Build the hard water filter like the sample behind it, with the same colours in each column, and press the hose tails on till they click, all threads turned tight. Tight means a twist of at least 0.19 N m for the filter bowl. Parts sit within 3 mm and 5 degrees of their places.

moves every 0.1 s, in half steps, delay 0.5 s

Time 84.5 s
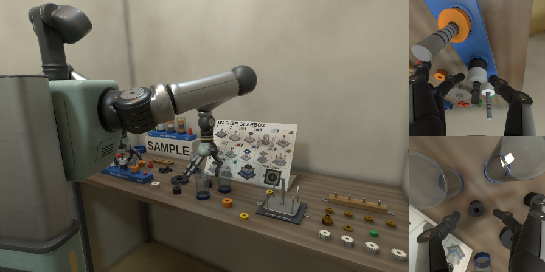C513 R500602500499599487404495471062t500459645i523601631m500538647r477602629e529501449 L391597541487595529415504447049t500534645i523411639m500467647r477408638e341487524

L504414509498490494500i500499499
L508428529496480491500i500497497r500497497e483470485
L516456549495472487500e496492495
L521492561494468485500e506518510
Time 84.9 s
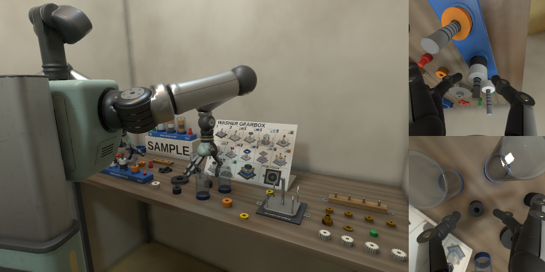C513 R500602500499599487404495471062t500459645i523601631m500538647r477602629e529501449 L391593542487595529415505447056t500537645i523398630m500464646r477403634e340485523

L523522564492466486500i500497497r500497497e517538519
L522538562492466486500e525548522
L520544559492466486500e526552521
L519544555493468488500
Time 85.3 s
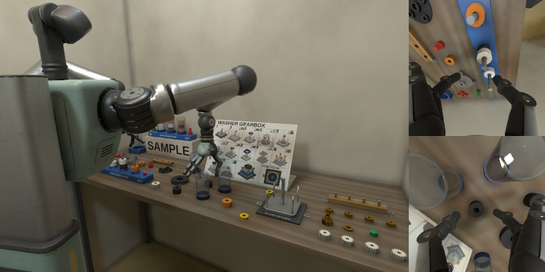C513 R500602500499599487404495471062t500459645i523601631m500538647r477602629e529501449 L393578546489596526422508438061t500540645i523399631m500461646r477399630e336478520

L520548557493466488500
L519550555491466489500
L516550548492468490500
L513548536494472492500
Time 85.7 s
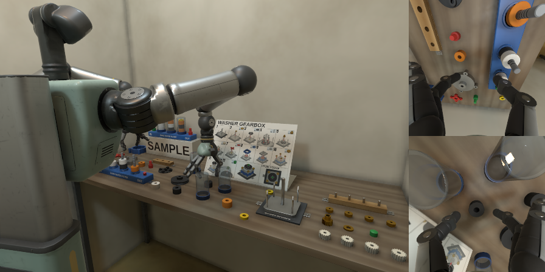C513 R500603500499599487404495471062t500459645i523601631m500538647r477602629e529501449 L398582558493598518439510421062t500540645i523400631m500461646r477400632e339484523

L507538521495480493500
L501520508498490496500
L497504499
L497498497500500500500
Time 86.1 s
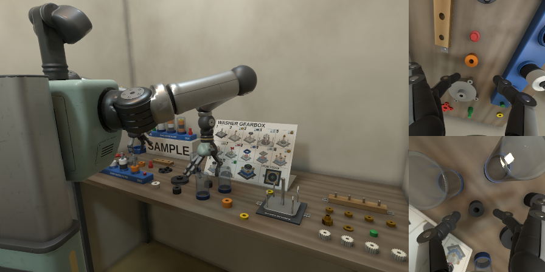C513 R500602500499599487404495471062t500459645i523601631m500538647r477602629e529501449 L403594572498600508465507406062t500540645i523400631m500461646r477400631e346496527

hold
hold
L498512494t500499500i500498498m500501500r500498498
L497528493t500495500m500505500
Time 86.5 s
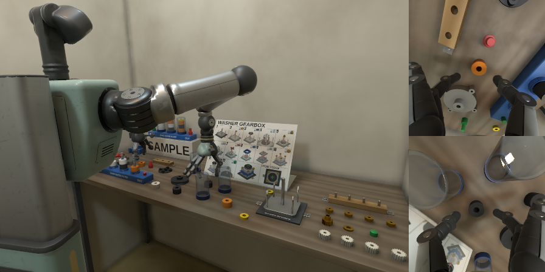C513 R500602500499599487404495471062t500459645i523601631m500538647r477602629e529501449 L405601577501600505478505403062t500540645i523400631m500461646r477400631e350505528

L498542494
L498548496t500495500m500505500r500497497
L498540496t500495500m500505500
L495528498t500495500m500505500
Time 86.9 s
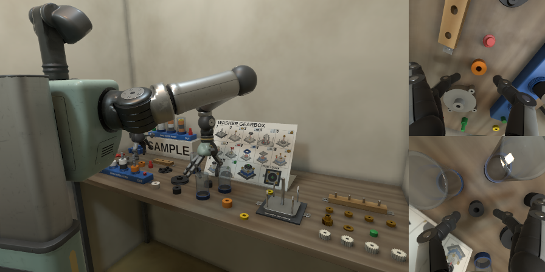C513 R500602500499599487404495471062t500459645i523601631m500538647r477602629e529501449 L405601577501600504478504403062t500540645i523400631m500461646r477400631e351505528

L497514497t500495500m500505500
Lt500495500m500505500
Lt500495500m500505500
L497498499t500495500m500505500
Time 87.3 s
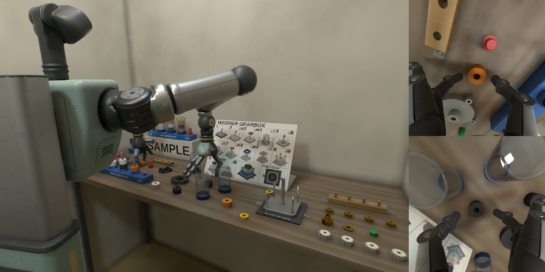C513 R500602500499599487404495471062t500459645i523601631m500538647r477602629e529501449 L406611576501600504477504403052t500536645i523400632m500466647r477401632e351510529

Lt500495500m500505500
Lt500495500m500505500
L497494499t500499500m500501500
L497474497t500495499i500498498m500508498r500498498
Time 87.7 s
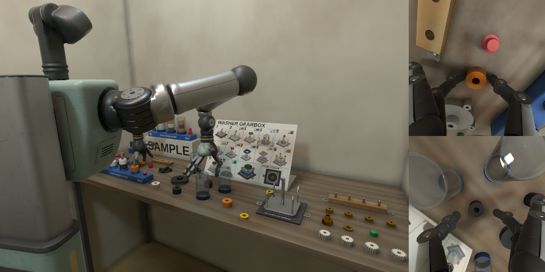C513 R500602500499599487404495471062t500459645i523601631m500538647r477602629e529501449 L405613576501600504478504403042t500531645i523400632m500472647r477401632e352513529

L495450493t500491497i500501501m500515495r500501500
L488426481500506500500t500487496i500504504m500520493r500504503
L482414467500516500500i500506505r500505504
L469414452500522500500t500487496i500507505m500520493r500504503
